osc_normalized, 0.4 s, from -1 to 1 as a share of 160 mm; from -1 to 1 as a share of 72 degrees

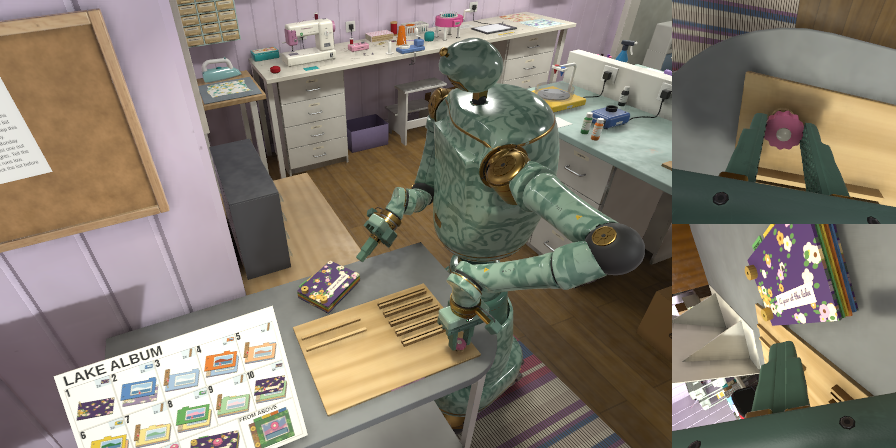R 421 123 99, 71 45 -54, -46 -29 -84, 0. L 227 420 36, -1 0 -100, 97 23 -1, 31. Base. Camera 566 1094 936, -7 -81 -59, -99 13 -7

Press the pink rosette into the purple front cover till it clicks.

[0.000, 0.000, 0.000, 0.000, 0.000, 0.000, 1.00, 0.338, -0.256, 0.177, 0.000, -0.001, 0.075, 1.00, 0.000, 0.000, 0.000]
